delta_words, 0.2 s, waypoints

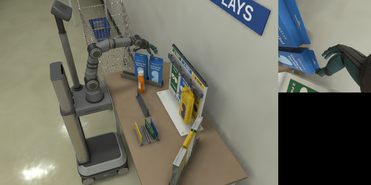R 94 1036 1554, 52 82 -23, 41 0 91, 45, tips 13 11 105, 20 69 106, 6 68 105. Base. Camera 1344, -2 68 73, 100 3 0

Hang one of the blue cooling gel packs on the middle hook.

R down 11 open 1t500500500i500500500m500500500 B500500500
